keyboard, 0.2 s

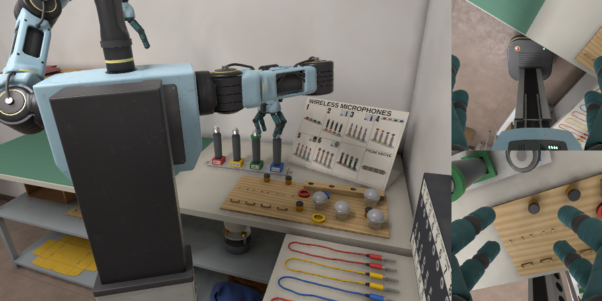R 143 457 1198, 0 100 0, 78 0 -63, 53, tips 18 -35 131, 19 35 131, -19 34 131, -19 -35 131. L -341 103 1157, 0 100 0, 99 0 14, 112, tips 19 66 131, 19 -66 131, -19 -66 131, -19 66 131. Base. Camera 1441, -3 40 91, 100 6 0

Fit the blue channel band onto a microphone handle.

R> d28 f17 s35 q2 x3 index 0 -1 0 middle 0 -1 0 ring 0 1 0
